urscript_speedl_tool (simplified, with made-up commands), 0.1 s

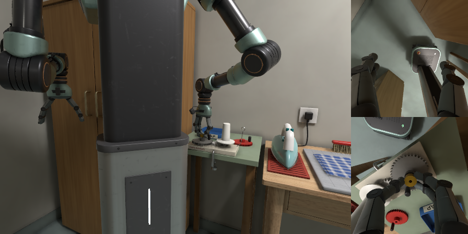R 139 244 930, 0 100 0, -58 0 82, 17, tips 0 -17 145, 12 17 146, -12 17 146. L -475 156 801, 0 100 0, 94 0 34, 126, tips 0 75 145, 12 -74 147, -12 -74 147. Base. Camera 315, 0 17 99, 100 -2 0

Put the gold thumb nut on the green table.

right: speedl(in_tool([-0.003, 0.000, 0.009, -0.02, -0.02, -1.94]), a=5)
right: rq_move(250)
right: set_thumb([0.000, 0.000, 0.000])
right: set_index([0.000, 0.000, 0.000])
right: set_middle([0.000, 0.000, 0.000])
left: speedl(in_tool([0.000, 0.000, 0.000, 0.00, 0.00, 0.00]), a=5)
left: rq_move(0)
left: set_thumb([0.000, 0.000, 0.000])
left: set_index([0.000, 0.000, 0.000])
left: set_middle([0.000, 0.000, 0.000])
set_base([0.000, 0.000, 0.00])
